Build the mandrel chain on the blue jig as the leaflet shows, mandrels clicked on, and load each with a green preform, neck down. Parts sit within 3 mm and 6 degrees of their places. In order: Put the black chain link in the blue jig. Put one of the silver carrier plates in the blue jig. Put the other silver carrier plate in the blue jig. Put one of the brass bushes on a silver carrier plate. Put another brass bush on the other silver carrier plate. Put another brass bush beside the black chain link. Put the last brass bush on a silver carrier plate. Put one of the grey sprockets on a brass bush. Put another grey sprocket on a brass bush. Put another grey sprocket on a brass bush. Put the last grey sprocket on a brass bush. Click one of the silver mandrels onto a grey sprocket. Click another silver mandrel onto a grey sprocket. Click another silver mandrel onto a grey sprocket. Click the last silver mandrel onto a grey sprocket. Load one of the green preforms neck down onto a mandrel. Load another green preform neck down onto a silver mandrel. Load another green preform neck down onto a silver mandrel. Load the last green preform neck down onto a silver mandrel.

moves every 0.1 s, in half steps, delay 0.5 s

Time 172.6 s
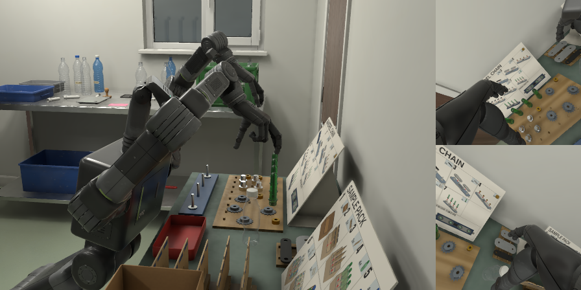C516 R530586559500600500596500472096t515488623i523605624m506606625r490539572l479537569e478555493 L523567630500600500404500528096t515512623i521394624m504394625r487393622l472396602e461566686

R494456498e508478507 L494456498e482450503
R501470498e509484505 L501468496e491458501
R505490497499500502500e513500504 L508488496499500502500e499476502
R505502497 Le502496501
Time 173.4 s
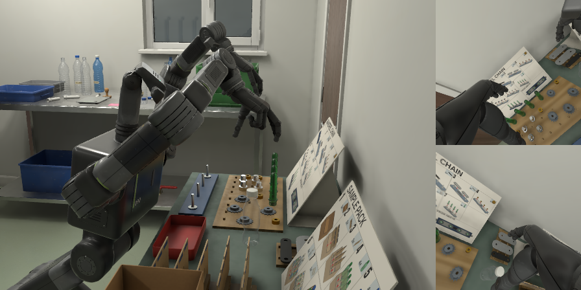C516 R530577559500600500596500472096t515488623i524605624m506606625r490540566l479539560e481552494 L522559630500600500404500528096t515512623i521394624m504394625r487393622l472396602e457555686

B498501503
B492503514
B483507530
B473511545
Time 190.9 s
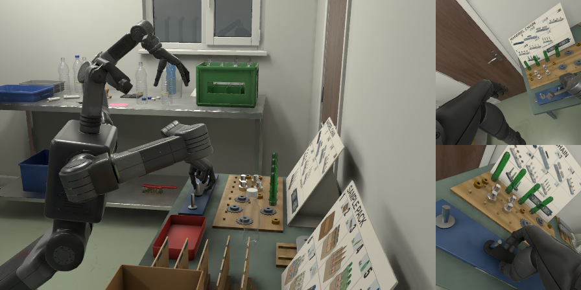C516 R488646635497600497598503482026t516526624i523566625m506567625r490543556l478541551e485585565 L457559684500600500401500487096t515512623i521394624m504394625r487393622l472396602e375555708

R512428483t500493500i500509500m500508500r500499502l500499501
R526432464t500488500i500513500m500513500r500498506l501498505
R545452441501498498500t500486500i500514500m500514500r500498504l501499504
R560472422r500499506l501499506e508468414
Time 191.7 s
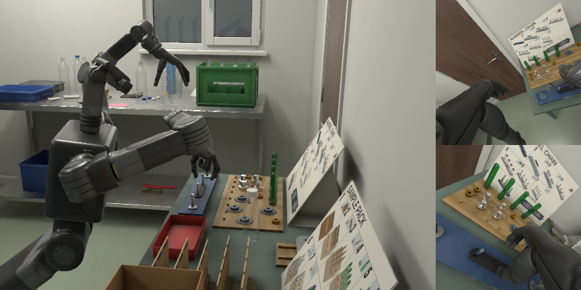C516 R491633630497600497598503483050t515515625i524579625m506580625r490541560l478540554e485579560 L457559684500600499401500487096t515512623i521394624m504394625r487393622l472396602e375555708

R568504414r500500501
R567504412
R567504412
R569504411
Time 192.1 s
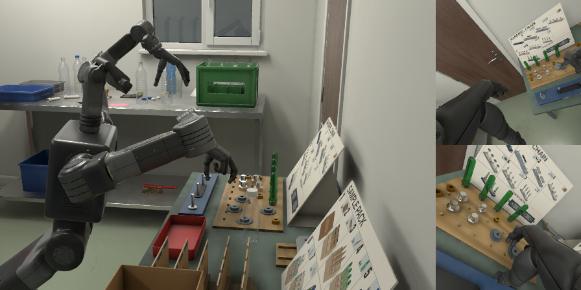C516 R507631610497600497599502483063t515508624i524586625m506586625r490540565l479539559e487575536 L457559684500600500401500487096t515512623i521394624m504394625r487393622l472396602e375555708

R569504411501498498500e488528429
R566504414e485526433
R567504412e485526441
R569504412501500498500e482520444
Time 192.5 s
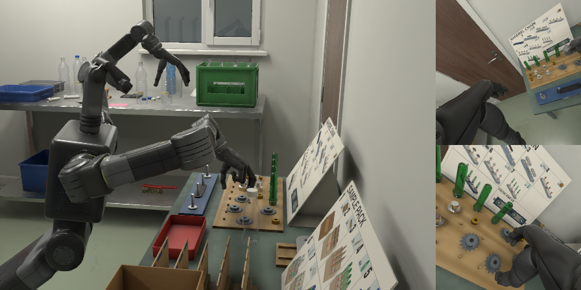C516 R520632595498600499599502484064t515507624i524586625m506586625r490540566l479539560e487577523 L457559684500600500401500487096t515512623i521394624m504394625r487393622l472396602e375555708

R568504414
R569504412
R567502412501498498500
R567504412
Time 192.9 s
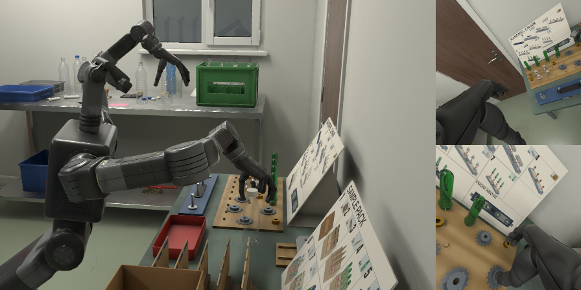C516 R536633575498600499599502485064t515507624i524586625m506586625r490540566l479539560e484583505 L457559684500600500401500487096t515512623i521394624m504394625r487393622l472396602e374555708

R566504414
R569504412501500498500
R566504414
R566504414501500498500
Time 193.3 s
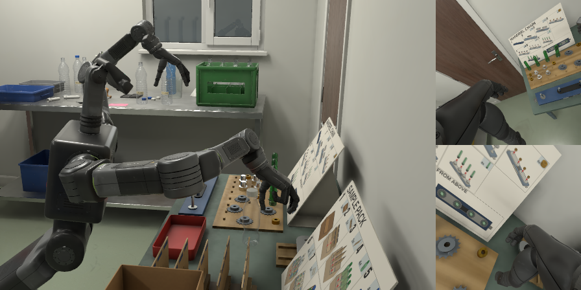C516 R549634560498600499599501486064t515507624i524586625m506586625r490540566l479539560e481586498 L457559684500600500401500486096t515512623i521394624m504394625r487393622l472396602e375555708

R566506414
R568506414501498496500
R558510426
R547512437
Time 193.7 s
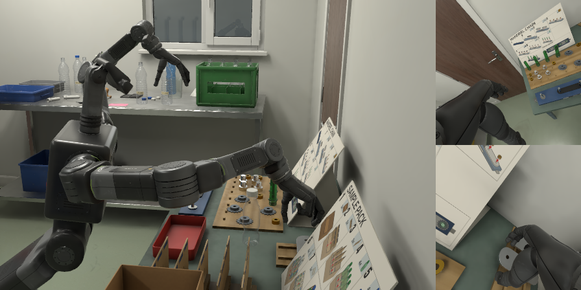C516 R565636539499600499599501487064t515507624i524586625m506586625r490540566l479539560e479591493 L457559684500600500401500487096t515512623i521394624m504394625r487393622l472396602e375555708

R525508466
R508502488
hold
hold
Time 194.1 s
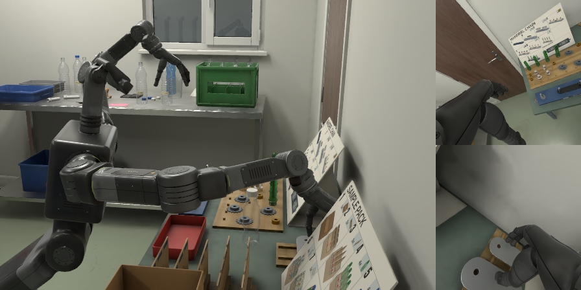C516 R577637524500600500599500488064t515507624i524586625m506586625r490540566l479539560e481593494 L457559684500600500401500487096t515512623i521394624m504394625r487393622l472396602e375555708

R498498499
hold
hold
Li499500500m500507500r500502500
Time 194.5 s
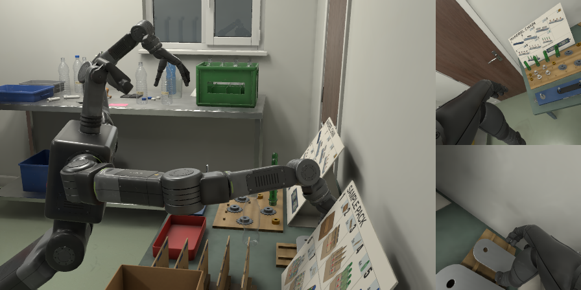C516 R582639518500600500599500488064t515507624i524586625m506586625r490540566l479539560e483596497 L457559684500600500401500486096t515512623i521394624m504394625r487393622l472396602e375555708

Li497500500m500533494r500520501l501508504
Li495500500m501555473r501551487l503537506
Lm502549457r502561457l507560486
Li497500500m502525462r502539448l506551460
Lm501507480r502513465l506523456
Lm500502493r501501488l501503473
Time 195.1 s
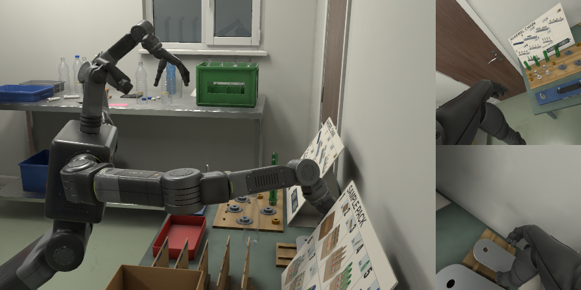C516 R582639518500600500599500488064t515507624i524586625m506586625r490540566l479539560e483596497 L457559684500600500401500487096t515512623i520394624m504400625r487395622l472396602e375555708

Lm500500495l500500492
Lm500500496r500499496l500500496
L495502503l500500498
L490514514498496499500r500500498
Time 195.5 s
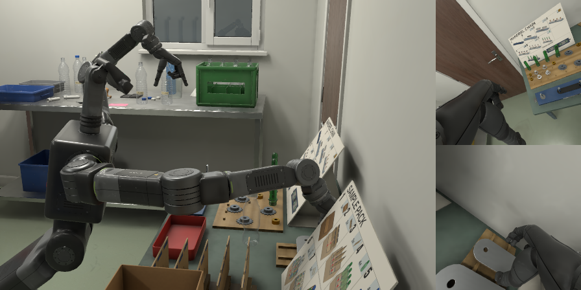C516 R582639518500600500599500488064t515507624i524586625m506586625r490540566l479539560e483596497 L457559684500600500401500486072t515512623i515395624m506456581r490460575l480461578e375555708

L483532528496492499500
L477550539496490501500e480552530
L476568543496488501500e481566536
L481582536496490501500e490580541
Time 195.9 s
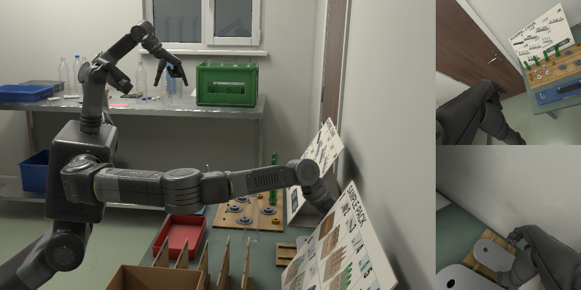C516 R582639518500600500599500488064t515507624i524586625m506586625r490540566l479539560e483596497 L457559684500600500401500487072t515512623i515395624m506456574r490460567l479461560e374556708

L489590524497494501500e503592543
L498594508e517596541
L505590491500502500500e529592536
L512580474503506499500e541582531
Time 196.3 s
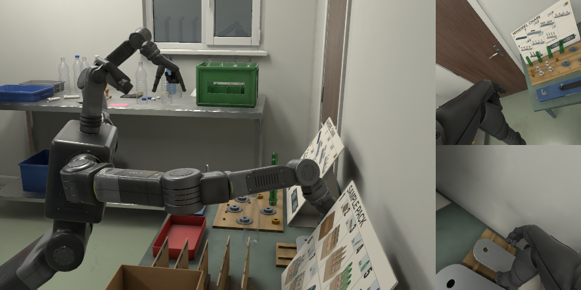C516 R582639518500600500599500488064t515507624i524586625m506586625r490540566l479539560e483595497 L453569691500600497402499480072t515512623i515395624m506456574r490460567l479461560e371566715

L515566465506508495500e549568524
L514554460508510496500e549554517
L514538462508510494500e546540512
L509526469506508495500
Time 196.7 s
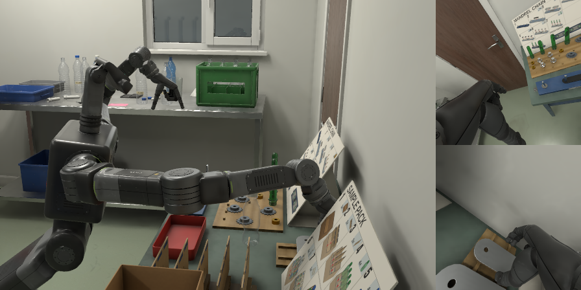C516 R582639518500600500599500488064t515507624i524586625m506586625r490540566l479539560e483595497 L453589693500600495403499478072t515512623i515395624m506456574r490460567l479461560e374586723

L504512480
hold
hold
hold
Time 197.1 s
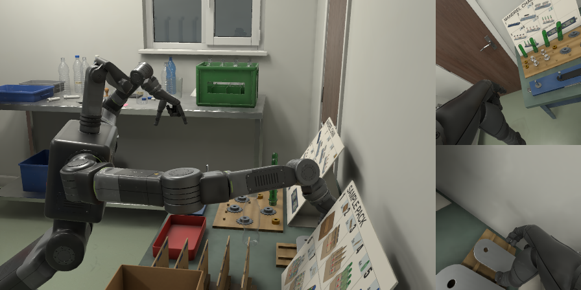C516 R582639518500600500599500488064t515507624i524586625m506586625r490540566l479539560e483596497 L456600686503600499401503484072t515512623i515395624m506456574r490460567l479461560e384598727

hold
hold
L496496499
hold
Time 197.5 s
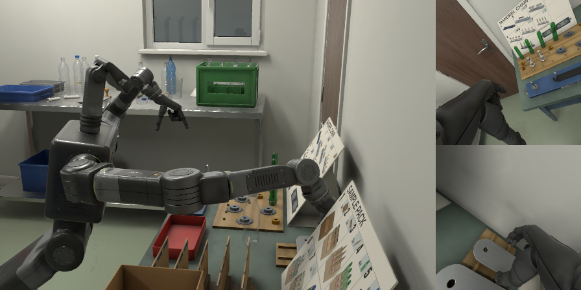C516 R582639518500600500599500488064t515507624i524586625m506586625r490540566l479539560e482595497 L457602684504600500401504486072t515512623i515395624m506456574r490460567l479461560e387600728

hold
hold
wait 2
Le494496500
hold
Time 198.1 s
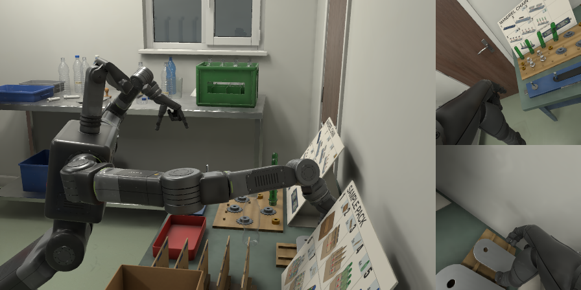C516 R582639518500600500599500488064t515507624i524586625m506586625r490540566l479539560e482595497 L457602684504600500401504486072t515512623i515395624m506456574r490460567l479461560e388600728

hold
L498498499
hold
hold
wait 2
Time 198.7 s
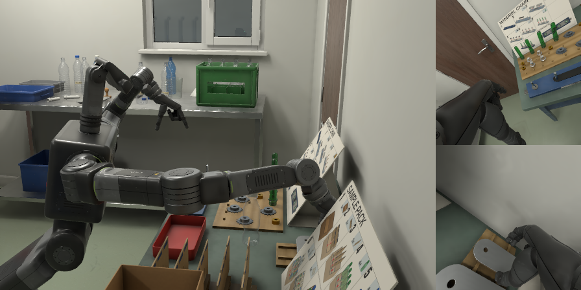C516 R582639518500600500599500488064t515507624i524586625m506586625r490540566l479539560e482595497 L457602684504600500401504486072t515512623i515395624m506456574r490460567l479461560e387600728

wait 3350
L500498500
L513502500e520516502
L535510500496502499500e540522506
L561520498494506498500e555528504
L583532494494508498500
L601540485494508498500e594546493
L609548473496510499500e601542485
L606550462503510499500e601538479
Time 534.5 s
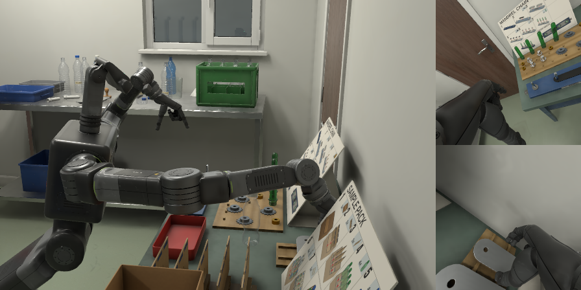C516 R582639518500600500599500488064t515507624i524586625m506586625r490540566l479539560e482595497 L459602684504600500401504486072t515512623i515395624m506457574r490460567l479461560e391602728

L598550453506510500500e598534474
L582544452507510498500e582526471
L560534460507508498500e560518477
L535520475505504497500
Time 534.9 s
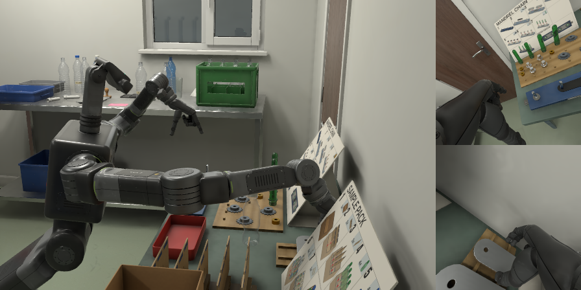C516 R582639518500600500599500488064t515507624i524586625m506586625r490540566l479539560e482595497 L477610682504600495400504491072t515512623i515395624m506457574r490460567l479461560e409611727

L512506489503502499500
L501500498
hold
hold
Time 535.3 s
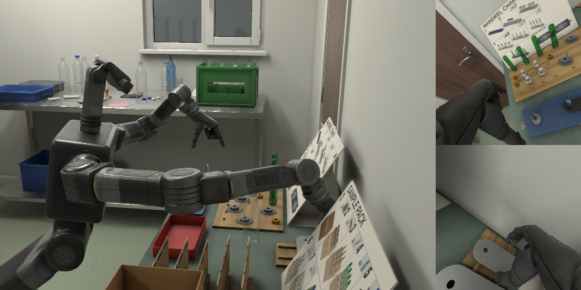C516 R582639518500600500599500488064t515507624i524586625m506586625r490540566l479539560e482595496 L497620673504600498400504499072t515512623i515395624m506457574r490460567l479461560e426616722

hold
hold
R500502500
R500506500
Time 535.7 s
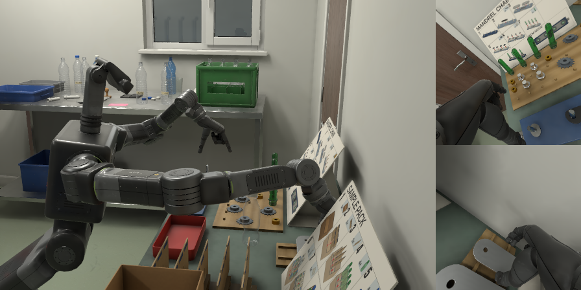C516 R582639518501600500599499488064t515507624i524586625m506586625r490540566l479539560e482595496 L500622671504600500400504501072t515512623i515395624m506457574r490460567l479461560e428617721

R500508500
R500506500
R500506500
R498508499
R498508499
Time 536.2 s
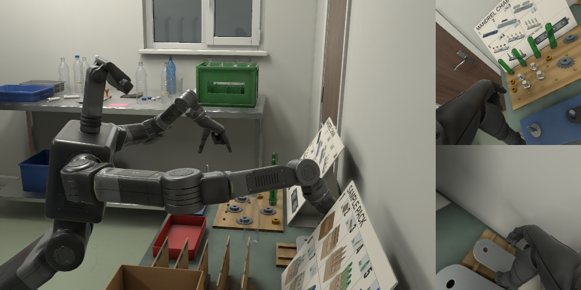C516 R583640518500600500599500488064t515507624i524586625m506586625r490540566l479539560e483596497 L500622671504600500400504501072t515512623i515395624m506457574r490460567l479461560e428617721

R498508499
R498508499
R497508501
R496508499
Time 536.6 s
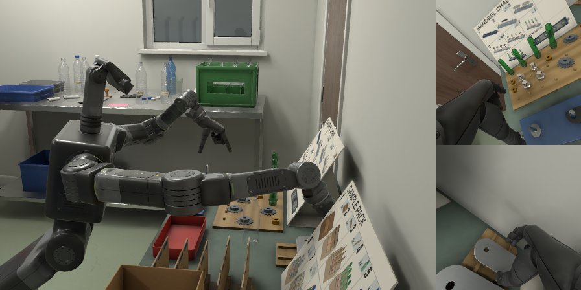C516 R583642518500600500599500488064t515507624i524586625m506586625r490540566l479539560e483597497 L500622671504600500400504501072t515512623i515395624m506457574r490460567l479461560e428617721

R498506499
R501502498
R504498499
R504496499
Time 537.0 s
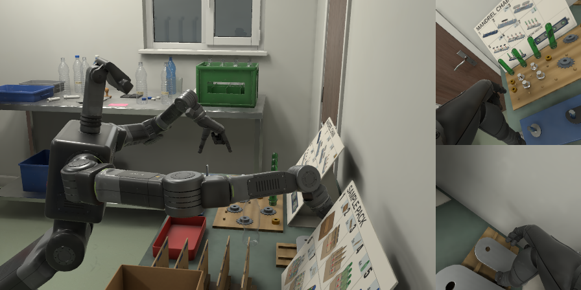C516 R583644518500600500599500488064t515507624i524586625m506586625r490540566l479539560e483597497 L500622671504600500400504501072t515512623i515395624m506457574r490460567l479461560e428617721

R504498501
R500502500
R496504499
R494506498t499500500
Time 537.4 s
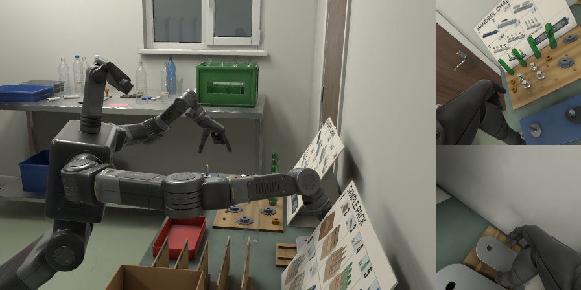C516 R583645518500600500599500488064t515507624i524586625m506586625r490540566l479539560e483598497 L500622671504600500400504501072t515512623i515395624m506457574r490460567l479461560e428617721

R496504499
hold
hold
hold
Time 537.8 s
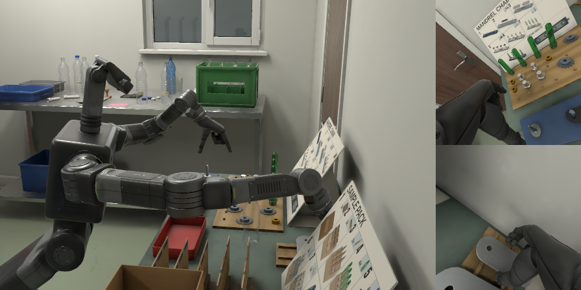C516 R584646518500600500599500488064t515507624i524586625m506586625r490540566l479539560e484598498 L500622671504600500400504501072t515512623i515395624m506457574r490460567l479461560e428617721

hold
R496498501
hold
hold
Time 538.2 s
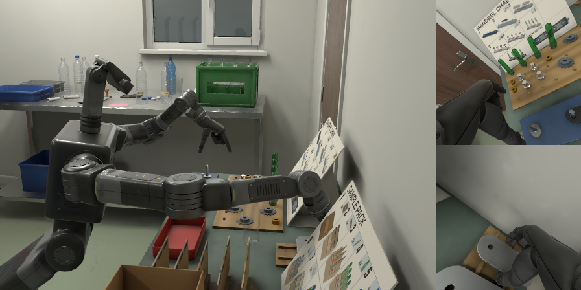C516 R584647518500600500599500488064t515507624i524586625m506586625r490540566l479539560e483599498 L500622671504600500400504501072t515512623i515395624m506457574r490460567l479461560e428617721

hold
Rt500502500i500497500m500498500 L512498495501492498500t500498501i500506502
Rt500505500i500495500m500495500 L526498489501484498500t500493501i500512501
Ri500495500 L538498485500478500500t500488501i500514501
Rt500505500i500495500m500495500 L542496486500476500500t500487501i500511500
Rt500499500i500495500m500495500 L542496486500474500500i500510500
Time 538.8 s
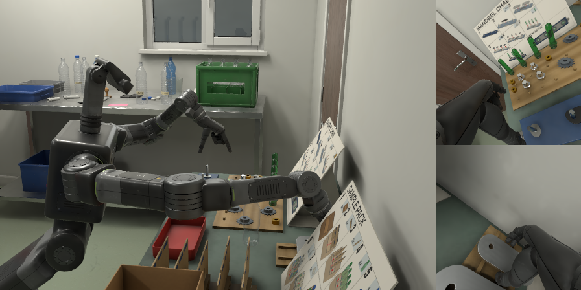C516 R584647518500600500599500488064t515507624i524586625m506586625r490540566l479539560e483599497 L500622671504600500400504501072t515512623i515395624m506457574r490460567l479461560e428617721

Ri500499500m500495500 L540498485500474500500i500511500
Rt501504500i500499500m500499500 L542498486503476499500t500496499i500511500
Rt501514499i500496500m500498499r500500498l500500498 L541498488503476499500t500491500i500505500
Rt501520498i499493500m500495499r500500497l501500497 L540498487501478498500t500490500i500503500e538482472
